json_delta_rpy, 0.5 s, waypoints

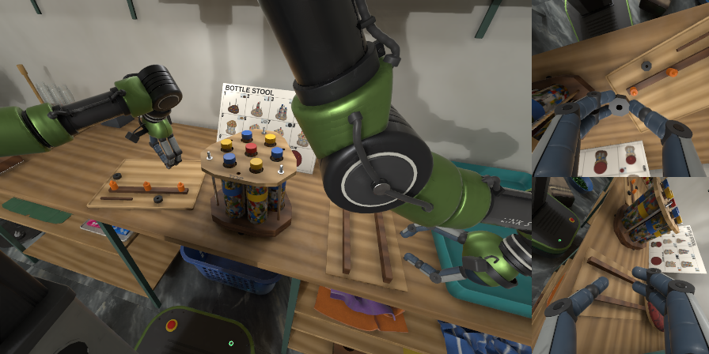R 231 -566 178, 41 74 -54, 63 19 75, 32, tips 0 -25 145, 12 24 147, -12 24 147. L 364 73 185, -1 -3 -100, 38 92 -3, 18, tips 0 19 144, 12 -15 146, -12 -17 146. Base. Camera -124 -343 604, 74 18 -64, 24 -97 0

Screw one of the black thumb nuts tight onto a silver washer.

{"right": {"position": {"x": 0.1, "y": -0.2, "z": -0.1}, "rotation": {"roll": 0.0, "pitch": -0.1, "yaw": 0.0}, "thumb": {"thumb_x": 0.0, "thumb_y": 0.4, "thumb_z": 0.2}, "index": {"index_x": 0.0, "index_y": 0.1, "index_z": -0.1}, "middle": {"middle_x": 0.0, "middle_y": -0.1, "middle_z": 0.0}}, "left": {"position": {"x": 1.2, "y": -56.7, "z": 93.4}, "rotation": {"roll": 0.1, "pitch": 0.0, "yaw": -18.5}, "grip": 0.03, "thumb": {"thumb_x": 0.0, "thumb_y": -19.1, "thumb_z": -7.7}, "index": {"index_x": 0.0, "index_y": 14.8, "index_z": -6.1}, "middle": {"middle_x": 0.0, "middle_y": 16.9, "middle_z": -6.1}}}
